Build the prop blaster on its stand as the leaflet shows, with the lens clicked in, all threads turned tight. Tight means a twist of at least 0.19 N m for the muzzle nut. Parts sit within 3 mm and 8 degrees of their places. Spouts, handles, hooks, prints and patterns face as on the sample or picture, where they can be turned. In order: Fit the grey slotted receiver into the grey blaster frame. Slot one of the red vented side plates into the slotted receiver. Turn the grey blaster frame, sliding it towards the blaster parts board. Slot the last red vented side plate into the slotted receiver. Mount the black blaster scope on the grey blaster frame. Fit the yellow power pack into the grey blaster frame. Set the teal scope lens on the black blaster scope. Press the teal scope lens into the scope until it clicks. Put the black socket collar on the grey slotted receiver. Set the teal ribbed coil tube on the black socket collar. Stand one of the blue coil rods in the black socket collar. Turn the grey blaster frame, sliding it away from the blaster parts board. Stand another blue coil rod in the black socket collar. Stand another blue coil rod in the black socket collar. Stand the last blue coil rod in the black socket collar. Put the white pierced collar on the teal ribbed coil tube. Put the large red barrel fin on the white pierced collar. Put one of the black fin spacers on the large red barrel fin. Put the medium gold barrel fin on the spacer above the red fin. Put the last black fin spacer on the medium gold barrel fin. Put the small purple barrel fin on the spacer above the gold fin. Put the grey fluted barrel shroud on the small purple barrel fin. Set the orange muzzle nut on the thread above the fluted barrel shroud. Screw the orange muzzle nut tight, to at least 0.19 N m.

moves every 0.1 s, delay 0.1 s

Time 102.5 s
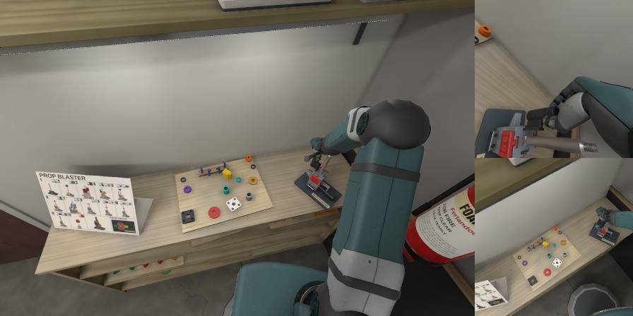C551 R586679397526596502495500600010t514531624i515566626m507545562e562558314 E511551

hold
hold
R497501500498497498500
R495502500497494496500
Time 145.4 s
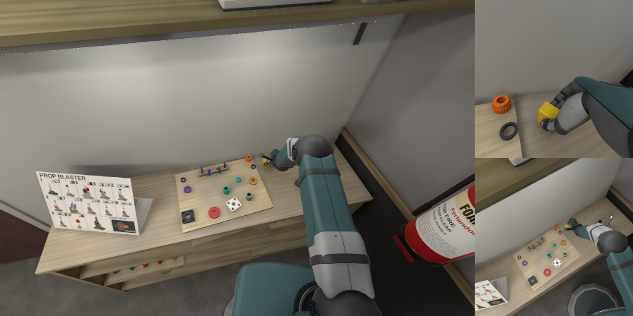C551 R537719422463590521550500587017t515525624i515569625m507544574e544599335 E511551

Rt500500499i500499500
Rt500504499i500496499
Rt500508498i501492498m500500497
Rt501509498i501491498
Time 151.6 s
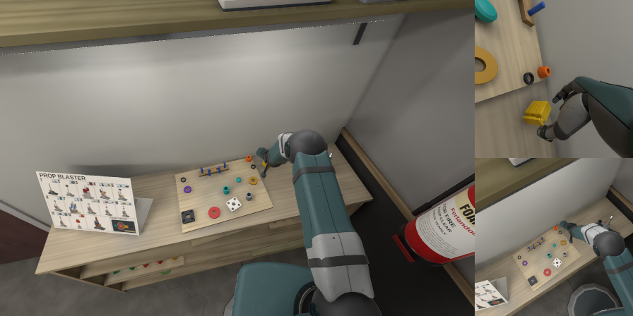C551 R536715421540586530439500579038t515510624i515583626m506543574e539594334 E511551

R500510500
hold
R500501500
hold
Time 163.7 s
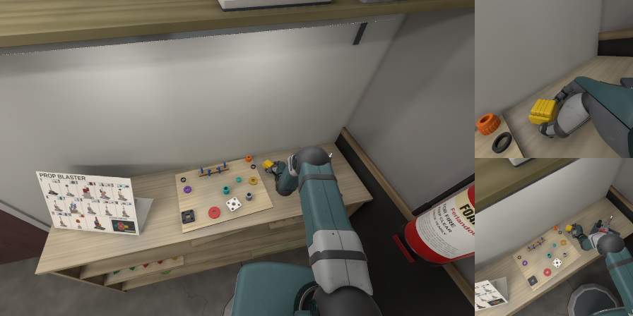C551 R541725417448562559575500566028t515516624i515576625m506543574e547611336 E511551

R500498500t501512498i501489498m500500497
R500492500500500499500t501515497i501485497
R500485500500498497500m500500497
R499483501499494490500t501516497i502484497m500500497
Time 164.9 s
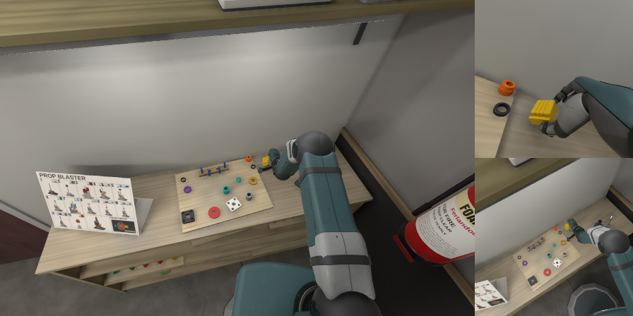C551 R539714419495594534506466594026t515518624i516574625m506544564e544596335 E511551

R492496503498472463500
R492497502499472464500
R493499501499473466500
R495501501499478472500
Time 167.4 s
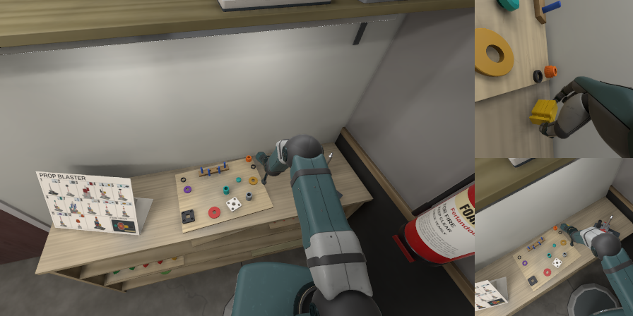C551 R536719421542580542435495576029t514516624i515576625m506545562e538600335 E511551

Rt501494500m500499506
Rm500500506
Ri500501500m500500506
Rm500500506
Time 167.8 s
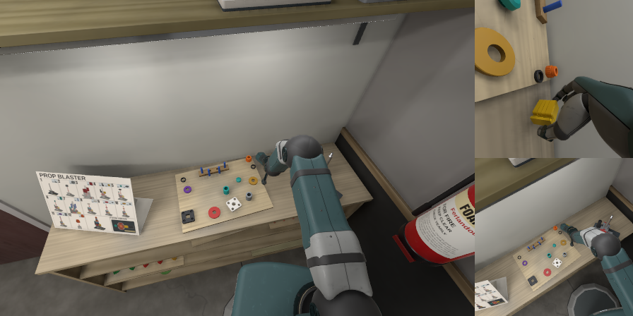C551 R536720421542581542435495576039t514510624i515583625m506544568e538600335 E511551

hold
R500495500
R500487500m500500501
R500481500
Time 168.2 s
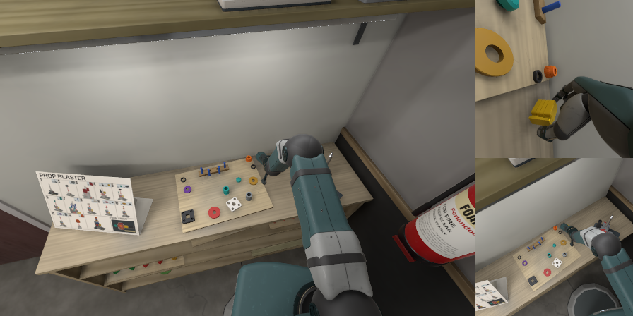C551 R536718421542581542435495576039t515510624i515583625m506544574e538599335 E511551

R500480500
R500486499
R500493500
hold
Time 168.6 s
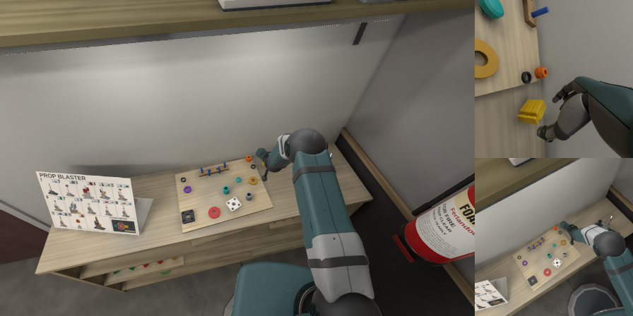C551 R536711421542580542435495576039t515510624i515583625m506543574e538593334 E511551

hold
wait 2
R500499501497500499500
R499498503494499499500
R499498503495499499500
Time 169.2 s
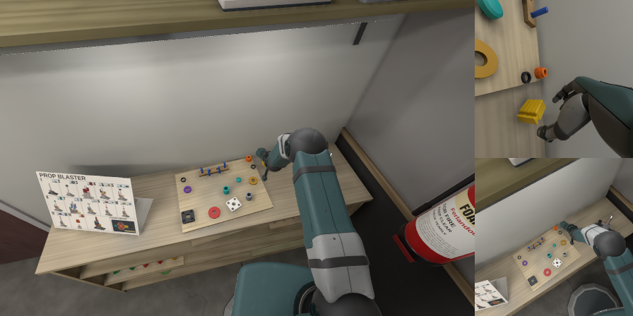C551 R536711421542581540435496576039t515510624i515583625m506543574e538592334 E511551

hold
hold
hold
hold
R500505499
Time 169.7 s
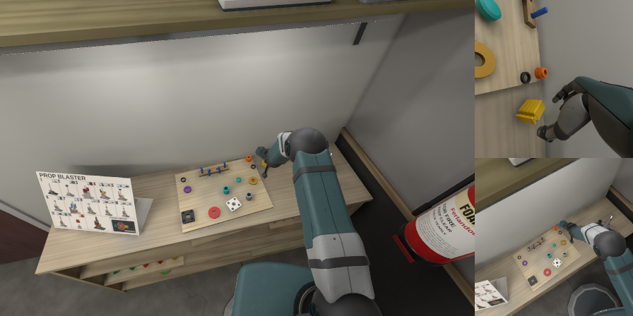C551 R536711422543582537434500575039t515510624i515583625m506543574e538592334 E511551

R500511499
R500515500
R500516501
R500514500
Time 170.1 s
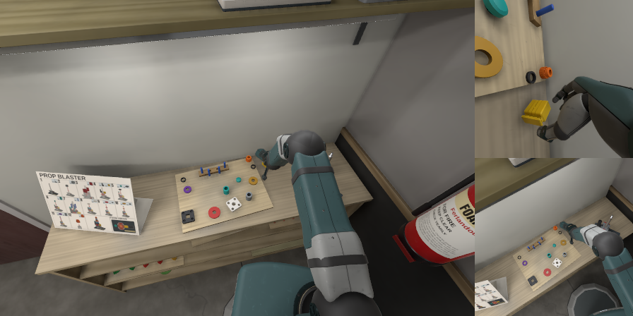C551 R536715422543582537434500575039t515510624i515583625m506543574e538595334 E511551

R500510500
R500505499
hold
hold
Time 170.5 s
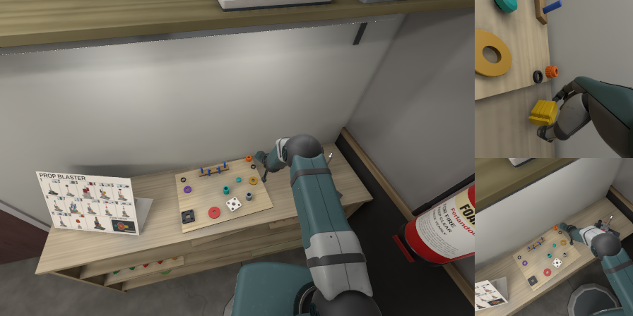C551 R536719421543582537434500575039t515510624i515583625m506543574e538599335 E511551

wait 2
Rt501505500i500495500
R500499500
Rt500505500i500495500
Rt500504500i500495500
Rt500504500i500495500
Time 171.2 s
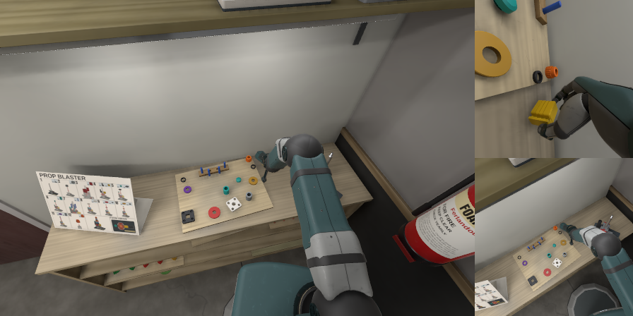C551 R536719421543582537434500575032t515514624i515579625m506543574e538599335 E511551

Ri500495500
Rt500499500i500499500
Rt500504500i500496499m500500499
R500500501499501501500t501509499i501492498m500500497
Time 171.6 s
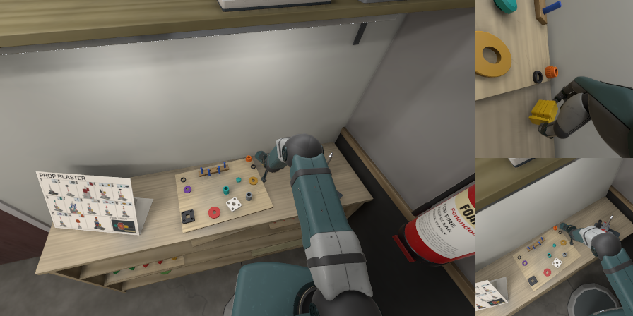C551 R536719421543582537434500575029t515515624i515575626m506543574e538599335 E511551

R501500501497504504500t501510499i501492499
R501500501494508508500t501510499i501492499m500500497
R502499502492513511500m500500497
R502499503491516514500m500500497
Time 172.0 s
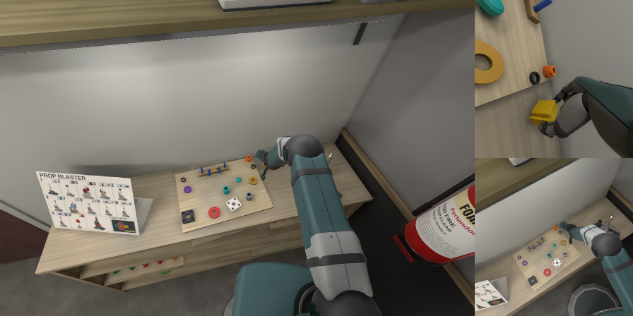C551 R536719422539588529441500581027t515517624i516574625m506544570e538599335 E511551

R502500504491518515500m500500497
R502500503492519515500
R502500502494520515500t501509499m500500497
R503501501495520515500
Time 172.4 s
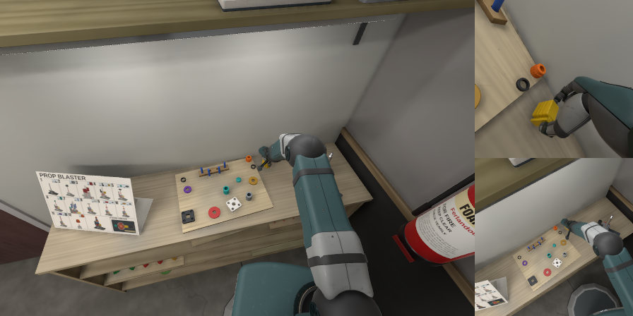C551 R536719422523597509465500594027t515517624i516574625m506544567e540599335 E511551

R503501501496520515500m500500497
R503501500498521515500
R503502500499521515500
R503502500500521515500t502509499m500501499
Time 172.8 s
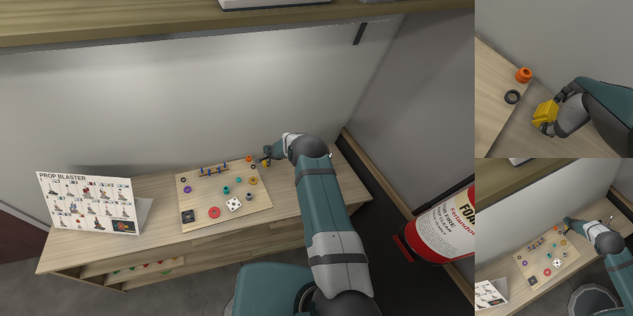C551 R537719422502600501495499600027t514517624i516574625m506544564e542600335 E511551

R503503499501521515500
R503503498502521515500
R503503498503520515500
R503503498505520515500
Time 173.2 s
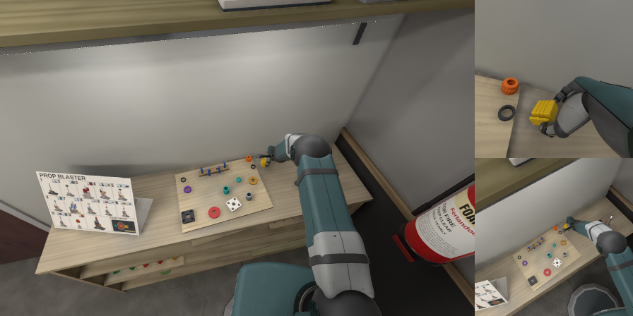C551 R537719422481598505525500597027t515517624i516574625m506545563e543599335 E511551

R503501498507519515500
R502501497508518516500
R502501497509517516500
R502501497511516516500
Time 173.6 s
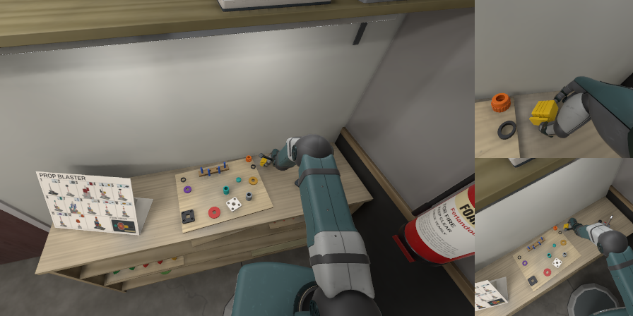C551 R537720422462590522551500586027t515517624i516574625m506545563e545600335 E511551

R502502497512515516500
R502502497513514516500
R502502497512511514500
R501502498509507510500
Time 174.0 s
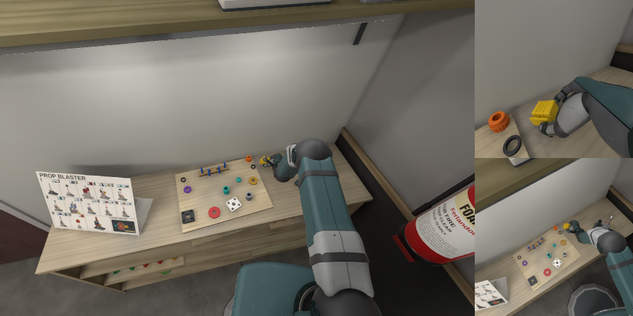C551 R538720421450574546568500573027t515517624i516574625m506545563e545603336 E511551

R501501499505503505500
R500500499
hold
R500500500500500500500
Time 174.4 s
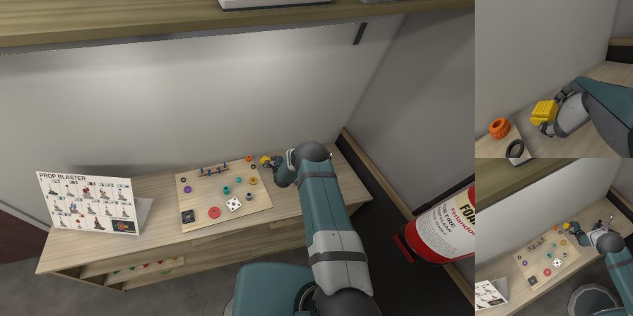C551 R538720421448567553571500570027t515517624i516574625m506545563e545607336 E511551

hold
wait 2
R500498500t501504500i500496500
Rt500501500i500499500
R500498500t500498500i500502500
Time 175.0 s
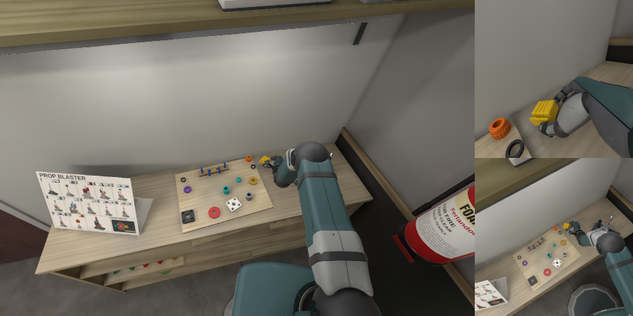C551 R538720421448567553571500570028t515517624i515574625m506545563e545606336 E511551

Rt500496500i500504500
Rt500496500i500504500
Ri500503500m500500501
Rt500499500i500502500m500499505
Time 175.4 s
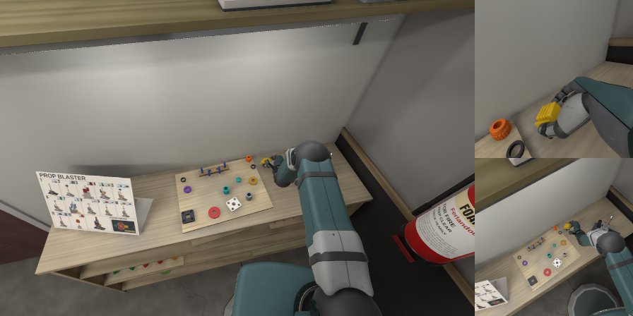C551 R538719421448567553571500570033t515513624i515578625m506545563e545606336 E511551

Ri500502500m500498507
Rm500499507
Rm500500506
R500499499
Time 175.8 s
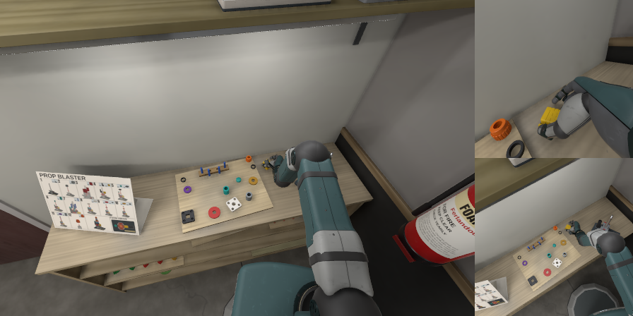C551 R538719421448567553571500570034t515512624i515581625m506543570e545606336 E511551

R499495499500498497500
R497489499499495493500m500500501
R495484499499492488500
R494482499499489484500
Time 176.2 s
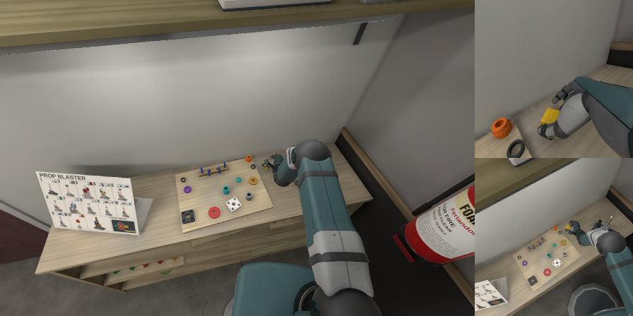C551 R537717421450570551569497572035t515512624i515581625m506543573e545603336 E511551

R494482499498485479500
R494484499498482475500
R494487499498480473500
R495491498498480473500
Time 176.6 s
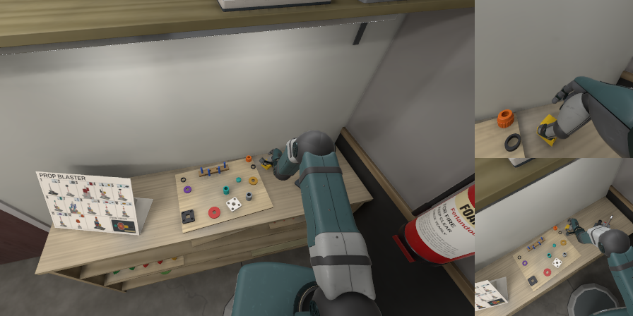C551 R536710420463584540549481585035t515512624i515581625m506543574e544595334 E511551

R497494498498480473500
R497496498499480473500
R497498499499479474500
R497500499499479474500
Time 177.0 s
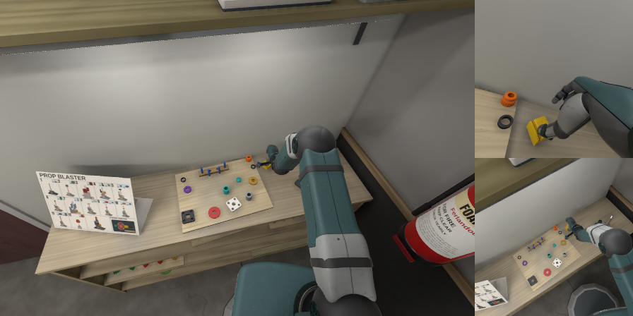C551 R535708419489595531512471595035t515512624i515581625m506543574e542590333 E511551

R497502499499479474500
R498505499499479474500
R498509500499478474500
R498514500499478474500
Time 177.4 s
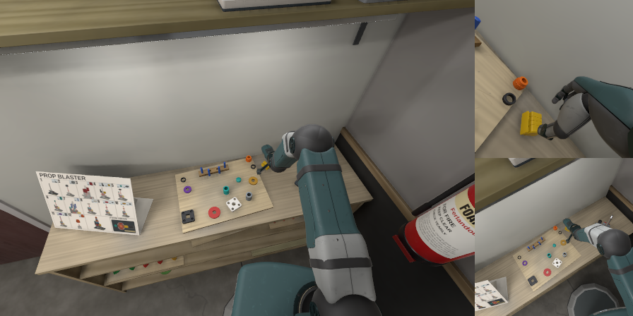C551 R535709419517594530472475593035t515512624i515581625m506543574e540589333 E511551

R498518501500479475500
R499521502500480477500
R500519502500485482500
R500515502500491489500
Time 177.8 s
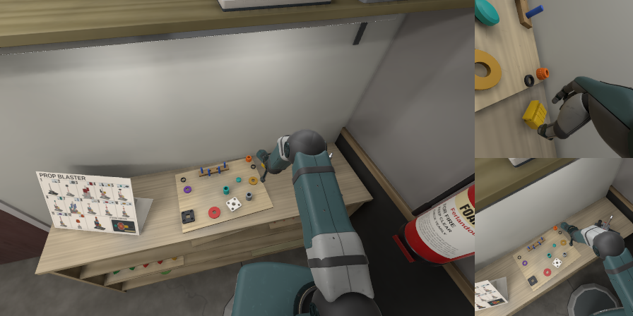C551 R536716419540583538438493579035t515512624i515581625m506543574e538595334 E511551

R500508501500496495500
hold
hold
R500500499500500500500
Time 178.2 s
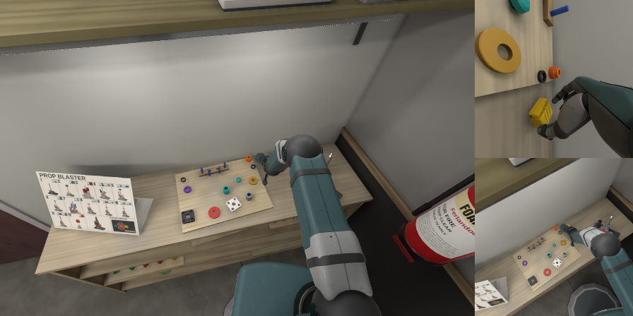C551 R536720420545579542432500573035t515512624i515581625m506543574e538599335 E511551

hold
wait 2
R501497500500504505500t500498500i500503500
R503494500500510511500
R505491499501517519500i500502500
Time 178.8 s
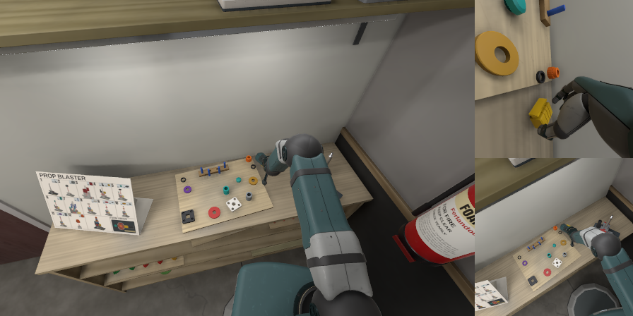C551 R536719420543581540435497576036t515512624i515582625m506543574e538599335 E511551

R506488499502523526500
R507489498502526531500
R508492498502528533500
R508495499503528535500
